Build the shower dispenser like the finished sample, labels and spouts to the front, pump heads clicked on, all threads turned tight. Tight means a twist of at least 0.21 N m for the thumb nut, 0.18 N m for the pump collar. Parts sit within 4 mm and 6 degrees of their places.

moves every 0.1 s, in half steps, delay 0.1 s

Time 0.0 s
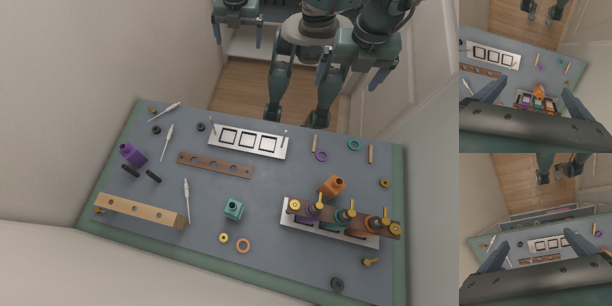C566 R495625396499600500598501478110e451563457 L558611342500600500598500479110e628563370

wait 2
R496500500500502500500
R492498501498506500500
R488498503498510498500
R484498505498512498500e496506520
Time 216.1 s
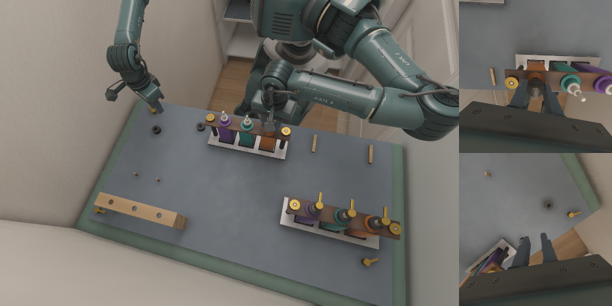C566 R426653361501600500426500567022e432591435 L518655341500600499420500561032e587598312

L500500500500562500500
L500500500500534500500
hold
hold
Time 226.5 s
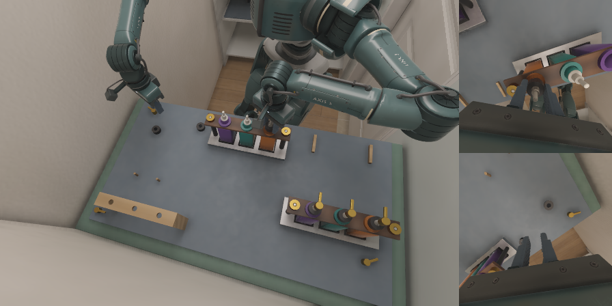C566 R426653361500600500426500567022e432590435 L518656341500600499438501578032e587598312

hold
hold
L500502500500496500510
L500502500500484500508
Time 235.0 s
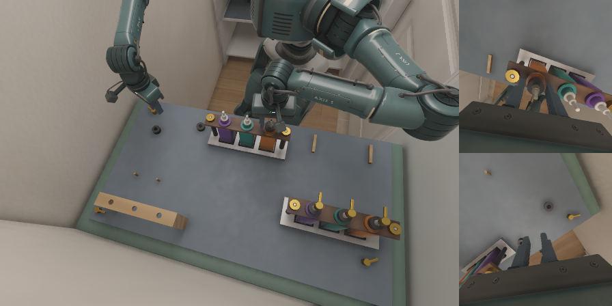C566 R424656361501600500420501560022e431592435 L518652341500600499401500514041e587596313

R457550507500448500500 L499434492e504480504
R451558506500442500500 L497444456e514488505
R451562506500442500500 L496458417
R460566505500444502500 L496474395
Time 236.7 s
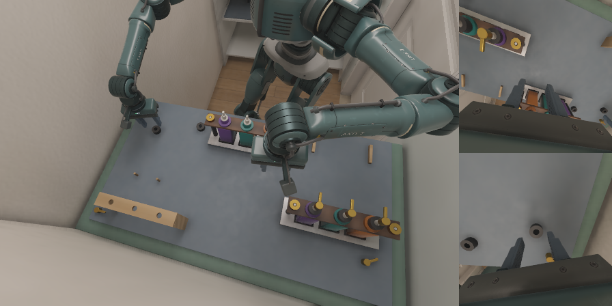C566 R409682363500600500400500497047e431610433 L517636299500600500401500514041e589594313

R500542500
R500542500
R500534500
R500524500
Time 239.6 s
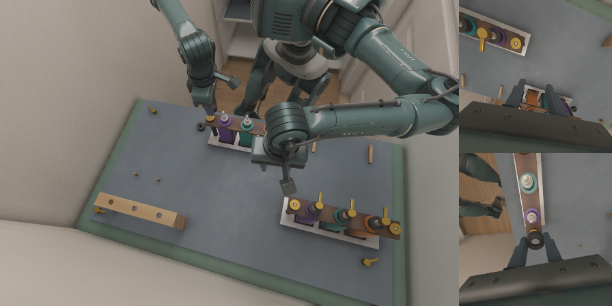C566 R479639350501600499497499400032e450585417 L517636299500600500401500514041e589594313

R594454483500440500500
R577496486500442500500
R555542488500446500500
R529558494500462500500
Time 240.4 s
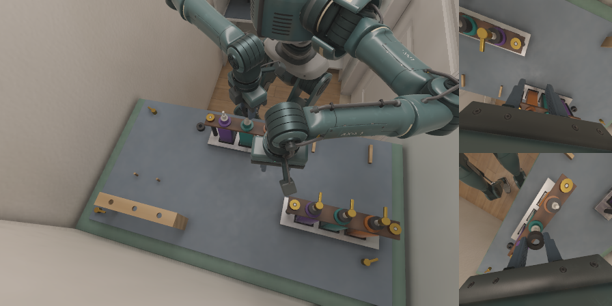C566 R500642346500600500553500415032e460589409 L517636299500600500401500514041e589594313

R500500500
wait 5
R498512500
R498524498
R498526498
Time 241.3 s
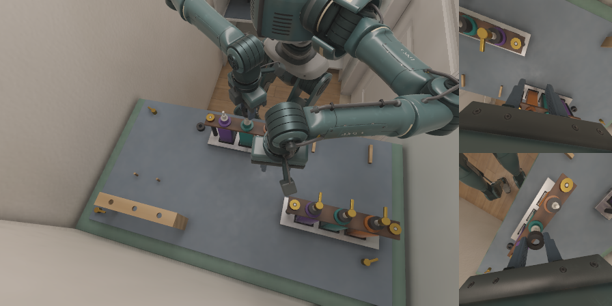C566 R500644346500600500553500415032e460591409 L517636299500600500401500514041e589594313

R500526500
R500532500
R500536500
R500530500
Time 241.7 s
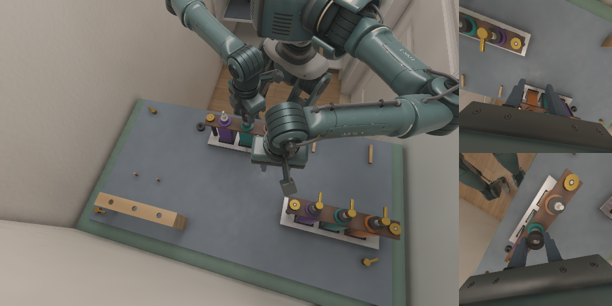C566 R500651346500600500553500415032e459594408 L517636299500600500401500514041e589594313

R500520500
R500510500
hold
hold
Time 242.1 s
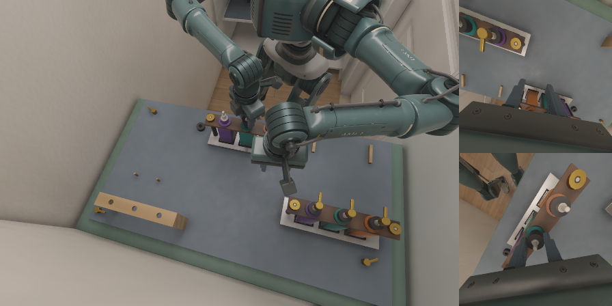C566 R500655346500600500553500415032e459595408 L517636299500600500401500514041e589594313

R500504500
R498508500
R498506500500502500500
R500502500500514498500
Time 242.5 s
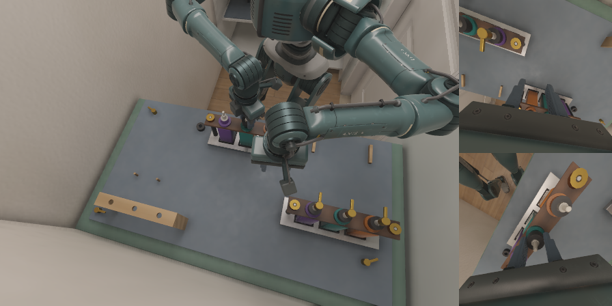C566 R500655346500600500552500415032e459596408 L517636299500600500401500514041e589594313

R500502500500554500500e500488504
R500502500500596500500
R500502500500612500500
R500502500500616500500
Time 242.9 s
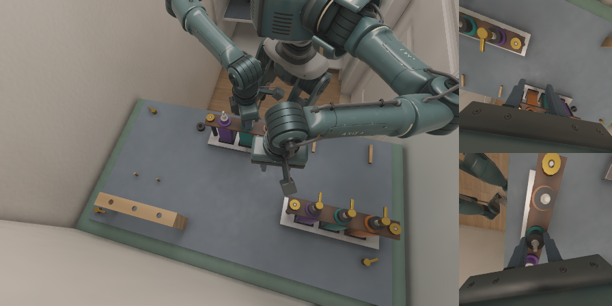C566 R500655346501600500494500400032e459593409 L517636299500600500401500514041e589594313

R500502500500618500500
R500502500500618500500
R500502500500618500500
R500502500500618500500
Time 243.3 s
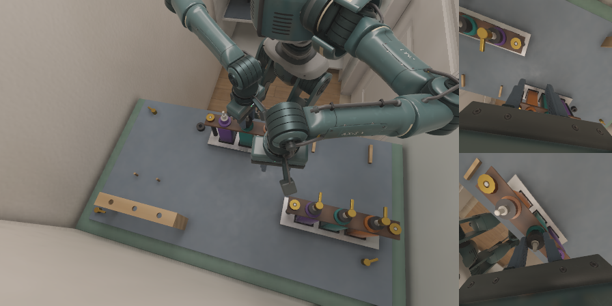C566 R500655346501600500418501443032e460590409 L517636299500600500401500514041e589594313

R500502500500616500500
R500502500500616500500
R500502500500618500500e512476501
R500502500500616500500
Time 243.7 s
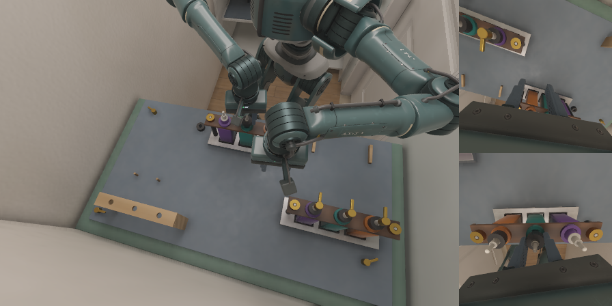C566 R500656346501600499404501528032e461586409 L517636299500600500401500514041e589594313

R500502500500616500500
R500502500502618500500
R500502500502618500500
R502502500500612500500
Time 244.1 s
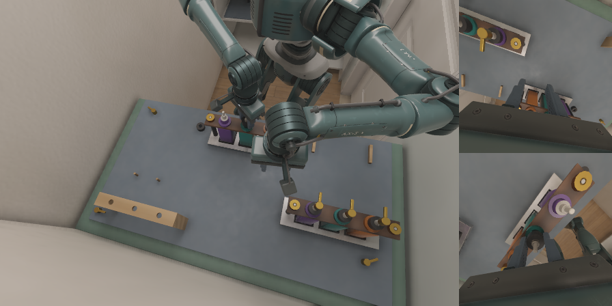C566 R500656346501600499462501592032e464581410 L517636299500600500401500514041e589594313

R500502500500590500500
R500502500500566500500
R500502500500536500500
hold
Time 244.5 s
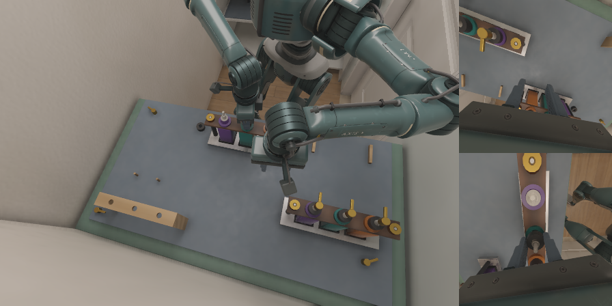C566 R500656346501600499512501599032e467578410 L517636299500600500401500514041e589594313

hold
R500502500500496500510
R500502500500484500509
R500500500500444500500
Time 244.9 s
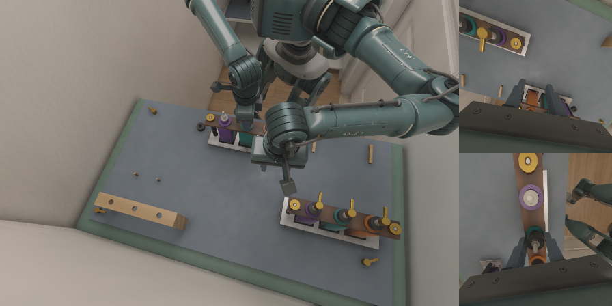C566 R500656346501600499507501600041e466579410 L517636299500600500401500514041e589594313

R500498498500404500500
R500500498500386500500
R500500500500384500500
R500500500500384500500
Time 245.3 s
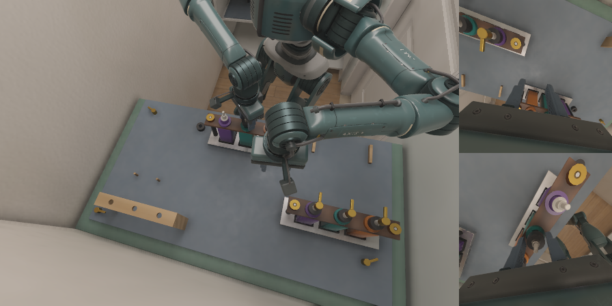C566 R500656346501600499434501575041e463584409 L517636299500600500401500514041e589594313

R500500500500382500500
R500500500500382500500
R500500500500384500500e494512500
R500500500500382500500
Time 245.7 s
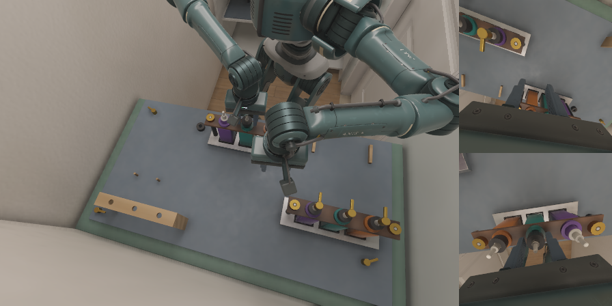C566 R500656346501600500400501495041e461588409 L517636299500600500401500514041e589594313

R498500500500382500500
R500500500500384500500 L500500500
R500500500498384500500
R500498500498384500500
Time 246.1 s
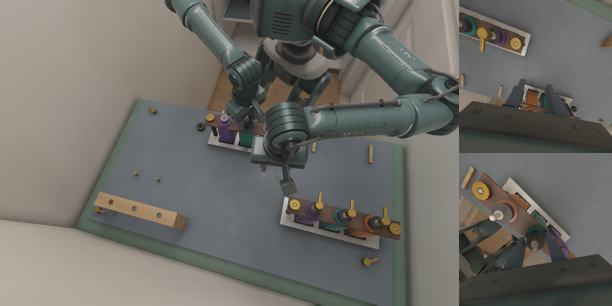C566 R500656346501600499441500419041e459592409 L517636299500600500401500514041e589594313

R500500500500382500500
R500500500500382500500
R500500500500382500500
R500500500500382500500
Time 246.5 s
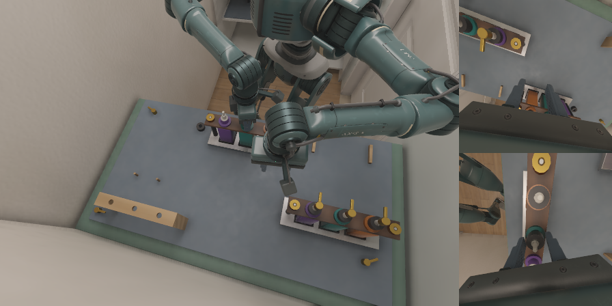C566 R500656346501600499526499404041e458595409 L517636299500600500401500514041e589594313

R500500500500384500500
R500500500500382500500
R500500500500388502500
R500500500500410500500
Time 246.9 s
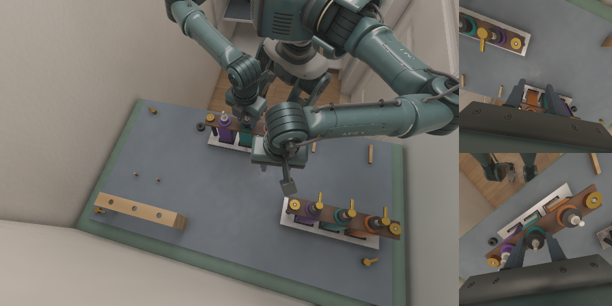C566 R500656346501600499591499458041e458598408 L517636299500600500401500514041e589594313

R500500500500436500500
R500500500500468500500
R500500500500504500486e502492500
R500500500500554500500
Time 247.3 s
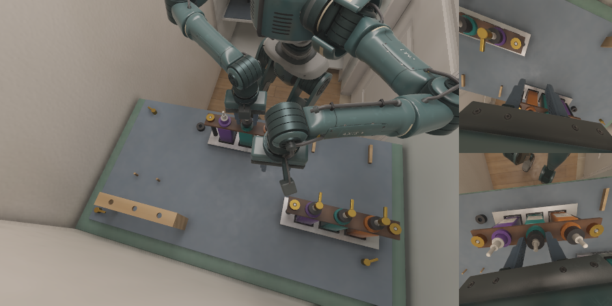C566 R500656346501600499599499483035e458598408 L517636299500600500401500514041e589594313

R500500500500596500500
R502500500500612500500
R502500500500616500500
R500500500500618500493
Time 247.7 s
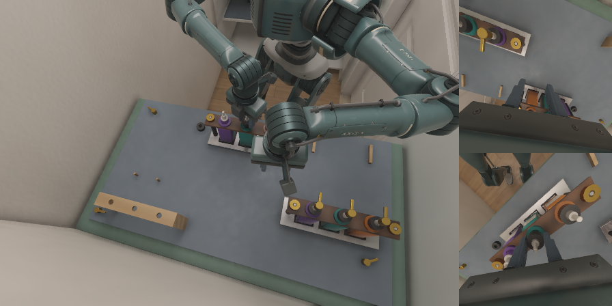C566 R500656346500600499557499418032e458596408 L517636299500600500401500514041e589594313

R500500500500618498504
R500500500500618498500
R500500500500616500500
R500500500500616500500
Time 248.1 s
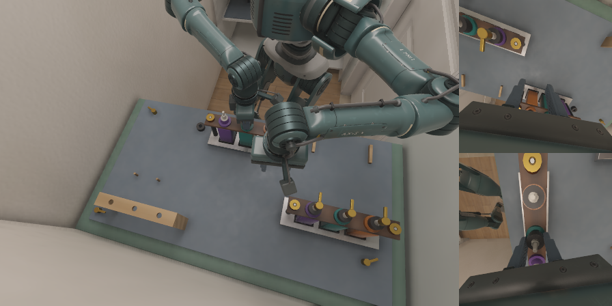C566 R500656346501600500471500404032e459593409 L517636299500600500401500514041e589594313

R500500500500618500500
R500500500500618500500
R500500500500618500500e508478501
R500500500500616500500
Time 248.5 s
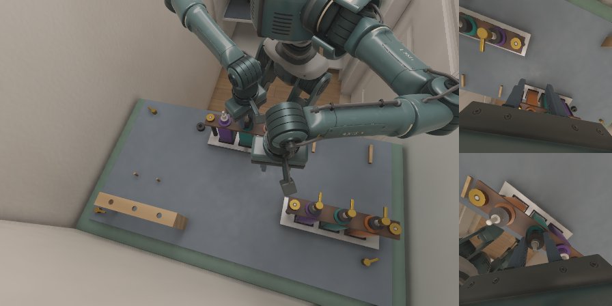C566 R500656346501600499407501463032e460589409 L517636299500600500401500514041e589594313

R500500500500616500500
R500500500500618500500
R500500500500618500500
R500500500500618500500
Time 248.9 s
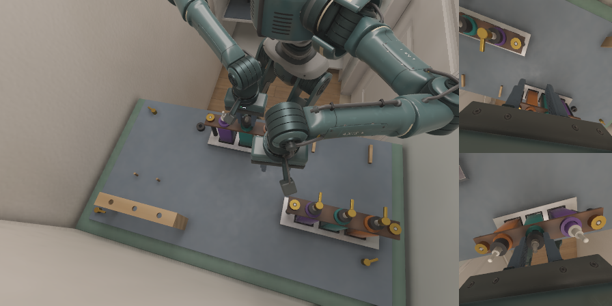C566 R500656346501600499412501548032e462585409 L517636299500600500401500514041e589594313

R500500500500618500500
R500500500500616500500
R500500500500612500500
R500500500500590500500
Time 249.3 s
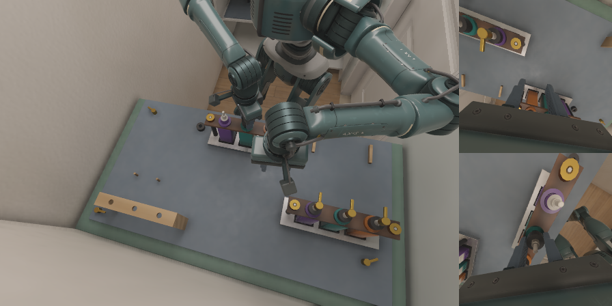C566 R500656346501600499482501598032e465581410 L517636299500600500401500514041e589594313

R500500500500564500500
R500500500500534500500
hold
hold
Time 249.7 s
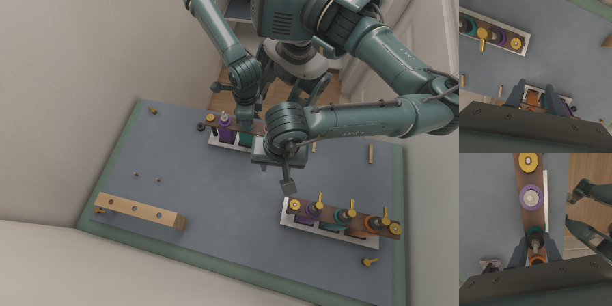C566 R500656346501600499512501599032e466579410 L517636299500600500401500514041e589594313

R500500500500498500510
R500500500500486500508
R500500500500446500500
R500500500500404500500
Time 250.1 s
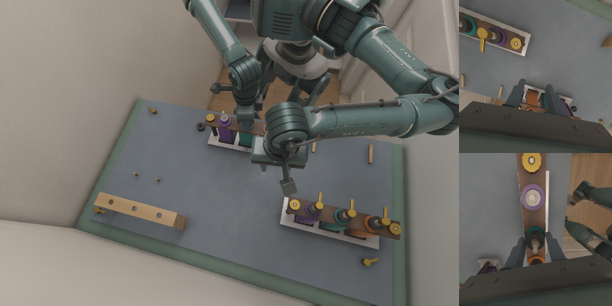C566 R500656346501600499493501600040e465580410 L517636299500600500401500514041e589594313

R498500500500388500500
R500500500500384500500e490516499
R500500500500382500500
R500500500500382500500
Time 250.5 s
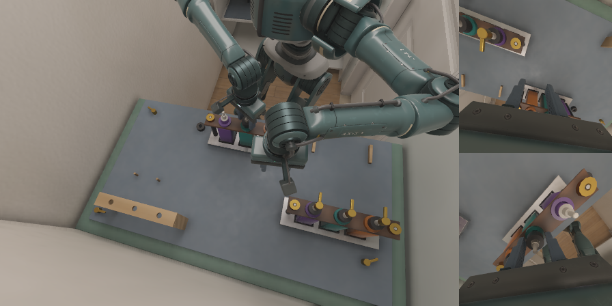C566 R500656346501600499419501558040e462585409 L517636299500600500401500514041e589594313

R500500500500384500500
R500500500500382500500
R500500500500382500500
R500500500500384500500
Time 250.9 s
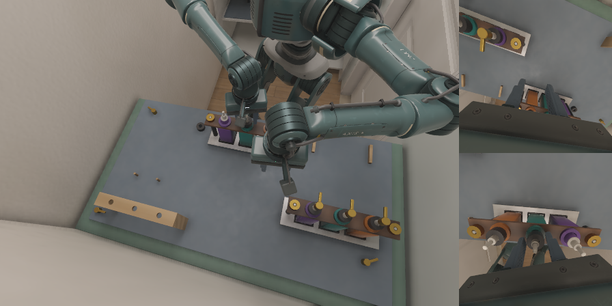C566 R500656346501600500404501474040e460589409 L517636299500600500401500514041e589594313

R500500500498382500500
R500500500498382500500
R500500500500382500500
R500500500500384500500
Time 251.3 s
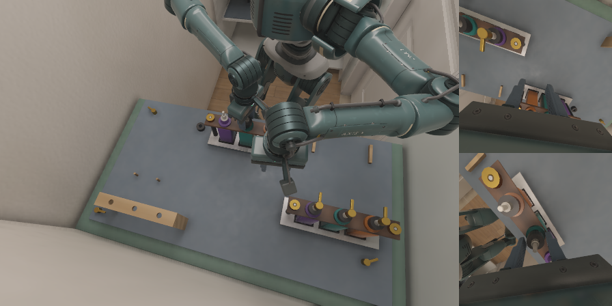C566 R500656346501600499460500408040e459593409 L517636299500600500401500514041e589594313

R500502500500382500500
R502500500500382500500e500508498
R500500500500384500500
R500500500500384500500
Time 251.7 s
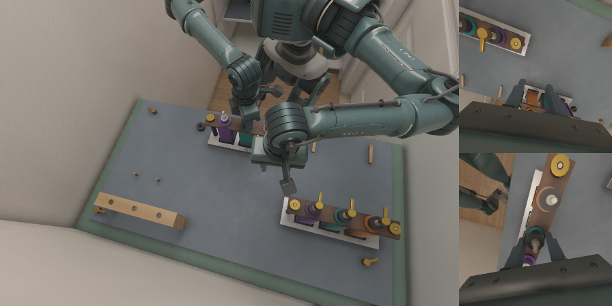C566 R500656346501600499546499411040e458596409 L517636299500600500401500514041e589594313

R500500500500382500500
R500500500500386500500
R500500500500408500500
R500500500498436500500
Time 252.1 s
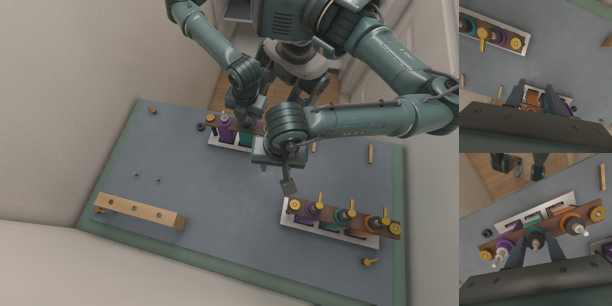C566 R500656346501600500596499473040e458598408 L517636299500600500401500514041e589594313

hold
R500500500500504500487
R500500498502552500500
R500500498502596500500
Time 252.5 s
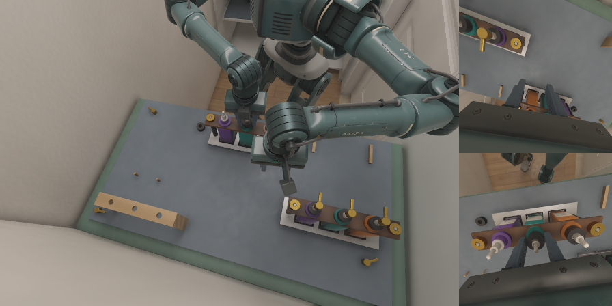C566 R500656346501600500595499469033e458598408 L517636299500600500401500514041e589594313

R500500500500614500500
R500500500500618500500
R500500500500618500493e504482500
R500500500500618500504
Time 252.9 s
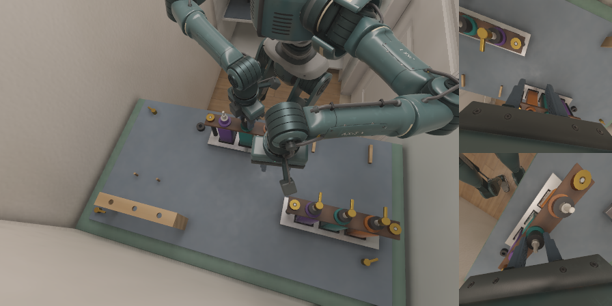C566 R500656346501600500536499407032e458596408 L517636299500600500401500514041e589594313

R500502500500616500500
R500502500500618500500
R500500500500616500500
R500502500500616500500
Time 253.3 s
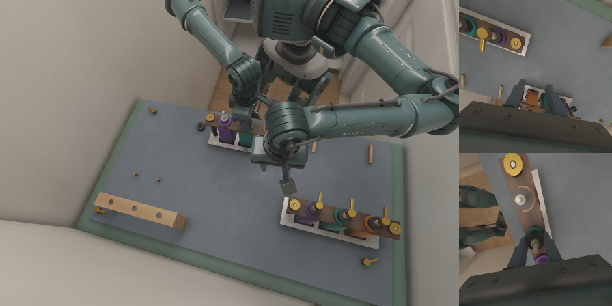C566 R500656346501600499451500413032e459593409 L517636299500600500401500514041e589594313

R502502500500618500500
R502502500500618500500
R500502500500616498500
R500502500500618498500
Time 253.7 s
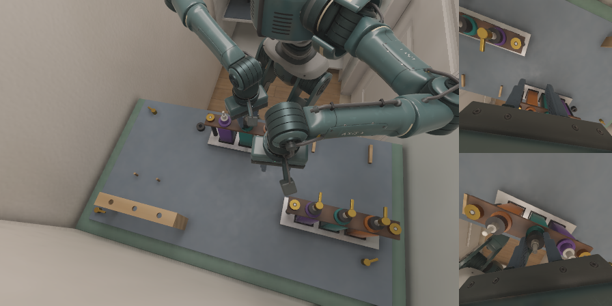C566 R500656346501600499401500484032e460589409 L517636299500600500401500514041e589594313

R500502500500618500500e510478503
R502502500500616500500
R500502500500618498500
R500502500500616498500
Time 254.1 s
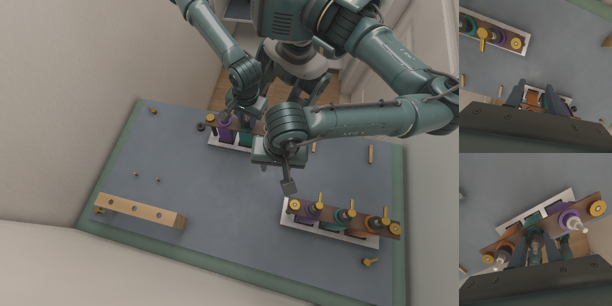C566 R500656346501600499426501567032e462585409 L517636299500600500401500514041e589594313

R502502500500618500500
R502502500500614500500
R500502500500592500500
R500502500500564498500
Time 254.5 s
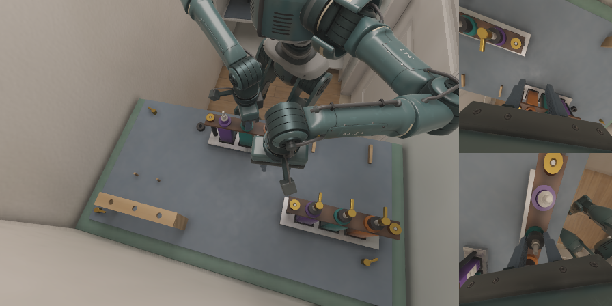C566 R500656346500600499498501600032e465581409 L517636299500600500401500514041e589594313

R500502500500532500500
R500502500500510500500
hold
hold
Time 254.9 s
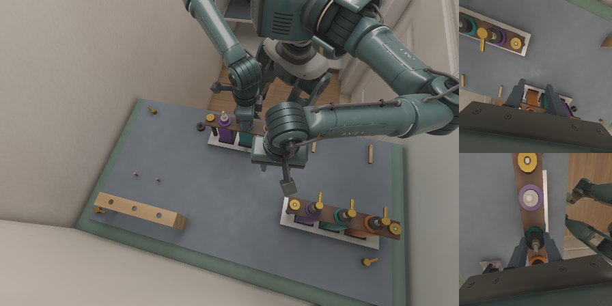C566 R500656346501600500512500599032e466580410 L517636299500600500401500514041e589594313

R500502500500496500510
R500502500500486500508
R500500500500446500500
R500498500500404500500
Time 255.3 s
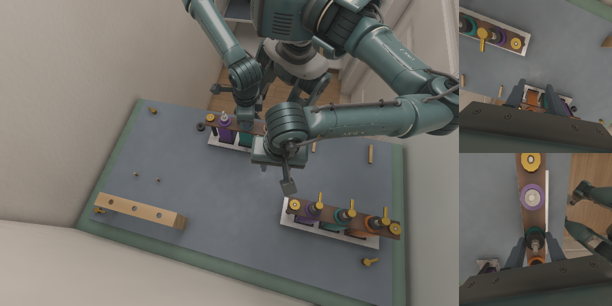C566 R500657346501600500494500600040e465581409 L517636299500600500401500514041e589594313

R500498498498386500500
R500500498498384500500
R500500500500382500500
R500500500500382500500e492514499
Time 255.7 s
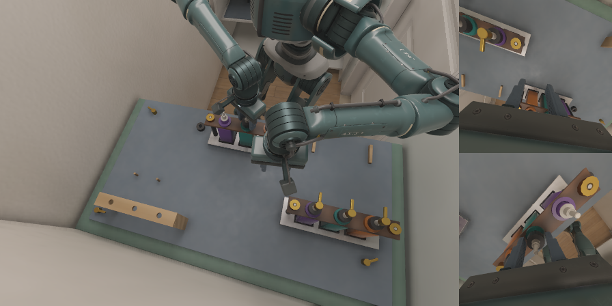C566 R500657346501600499419501558040e462586409 L517636299500600500401500514041e589594313

R500500500500384500500
R498500500500384500500
R500500500500384500500
R500500500500382500500
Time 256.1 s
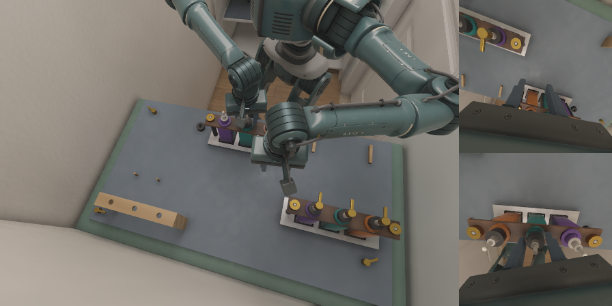C566 R500657346501600500403501474040e460590409 L517636299500600500401500514041e589594313

R500500500498382500500
R500500500498382500500
R500500500500382500500
R500500500500382500500
